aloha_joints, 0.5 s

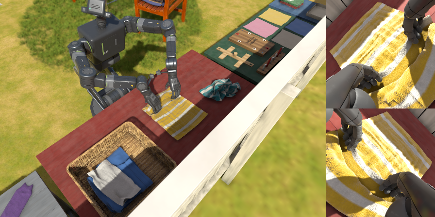R joints 107 23 -104 74 91 -62 37, 618 -80 819, -29 0 -96, 92 28 -28, 73, tips 15 3 125, 21 91 125, 4 91 125, -12 92 121, -27 93 108. L joints 112 22 -112 72 98 -57 35, 624 86 819, -29 0 -96, -92 28 28, 74, tips 15 -3 124, 21 -91 125, 4 -92 126, -13 -92 122, -28 -93 108. Torso joints 174. Base. Camera 1288 -697 1951, -42 45 -79, 72 69 2
[1.950, 0.385, -1.955, 1.258, 1.710, -0.994, 0.605, 0.77, 0.015, -0.003, 0.124, 0.021, -0.091, 0.125, 0.004, -0.092, 0.126, -0.013, -0.092, 0.122, -0.028, -0.093, 0.108, 1.871, 0.410, -1.807, 1.286, 1.582, -1.077, 0.642, 0.76, 0.015, 0.003, 0.125, 0.021, 0.091, 0.125, 0.004, 0.091, 0.125, -0.012, 0.092, 0.121, -0.027, 0.093, 0.108, 0.174, 0.000, 0.000, 0.000]

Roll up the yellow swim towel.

[2.040, 0.444, -2.058, 1.477, 1.430, -0.807, 0.886, 0.76, 0.015, -0.002, 0.124, 0.021, -0.091, 0.125, 0.004, -0.092, 0.126, -0.013, -0.092, 0.122, -0.028, -0.093, 0.108, 1.921, 0.483, -1.863, 1.500, 1.304, -0.940, 0.882, 0.76, 0.015, 0.003, 0.124, 0.021, 0.091, 0.125, 0.004, 0.091, 0.125, -0.012, 0.092, 0.121, -0.027, 0.093, 0.108, 0.174, 0.000, 0.000, 0.000]
